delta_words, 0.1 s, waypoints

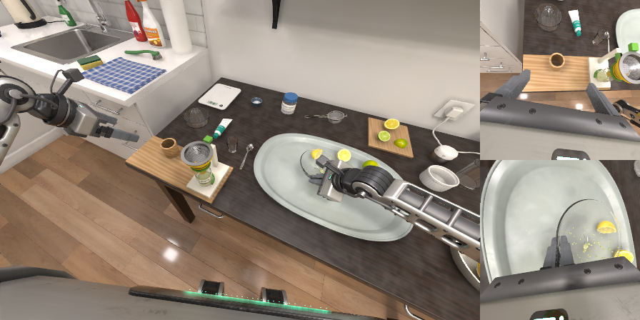R 253 507 311, -21 82 54, 41 -43 80, 5. L -342 339 380, 37 80 47, 79 0 -62, 110. Base. Head 6 52. Camera 565, 0 79 61, 100 0 0

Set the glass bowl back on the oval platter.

R down 13 near 1 tipaway 1 tipright 1 close 5 L right 1 tipaway 0 open 1 B500500500 E502497
